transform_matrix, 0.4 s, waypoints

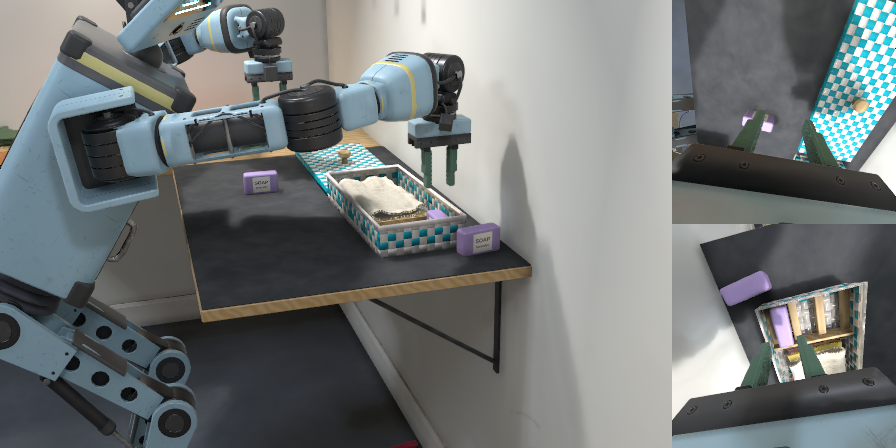R 671 -213 127, 0 0 -100, -100 -2 0, 36. L 435 335 181, -1 0 -100, 100 1 -1, 53. Base. Camera 134 -1670 590, 21 92 -33, 97 -23 -4
right matrix: 0.020 -1.000 -0.004 0.671 -1.000 -0.020 0.003 -0.213 -0.003 0.004 -1.000 0.127; gripper: 0.036
left matrix: -0.012 1.000 -0.008 0.435 1.000 0.012 0.000 0.335 0.000 -0.008 -1.000 0.181; gripper: 0.053
base: 0.000 0.000 0.000

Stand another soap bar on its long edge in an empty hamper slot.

base: 0.000 -0.012 0.043
